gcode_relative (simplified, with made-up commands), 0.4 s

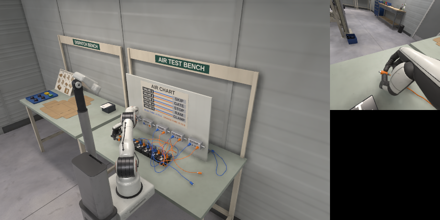R 403 527 902, -28 -24 -93, -65 76 0, 0, tips 24 51 154, 27 80 156, 9 65 89, -14 61 79, -31 59 72. Base. Camera -580 -872 2063, 67 58 -46, 65 -76 -2

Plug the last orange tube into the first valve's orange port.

G91 G1 X8.3 Y-8.4 Z28.6 A4.1 B-7.4 C-5.5 S0.0
M100 (thumb) 0.1 0.9 -0.2
M100 (index) -0.6 -1.1 -0.2
